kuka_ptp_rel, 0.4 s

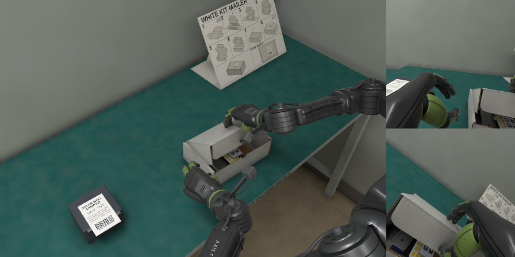R joints 67 20 -82 100 17 -83 79, 555 -13 139, 27 -1 -96, 96 0 27, 55, tips 15 10 124, 24 80 125, 6 80 126, -10 40 66, -21 39 60. L joints 34 63 -64 130 -13 -56 128, 479 180 158, 54 -52 -66, -83 -47 -31, 27, tips 16 -28 123, 23 -70 125, 6 -70 125, -10 -40 65, -21 -39 58. Torso joints 429. Base. Camera -11 595 989, 55 -43 -71, -61 -79 0

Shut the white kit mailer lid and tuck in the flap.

R: PTP_REL {A1 -4.07, A2 0.94, A3 -3.67, A4 4.80, A5 -10.71, A6 -1.99, A7 5.24}
R: GRIP(43.6)
R: SET_thumb({thumb_x 0.7, thumb_y 0.8, thumb_z 0.0})
R: SET_index({index_x -0.6, index_y -1.7, index_z 0.0})
R: SET_middle({middle_x 0.0, middle_y -2.5, middle_z 0.1})
L: PTP_REL {A1 8.99, A2 3.72, A3 -3.97, A4 -2.81, A5 13.63, A6 10.58, A7 -18.74}
L: GRIP(36.6)
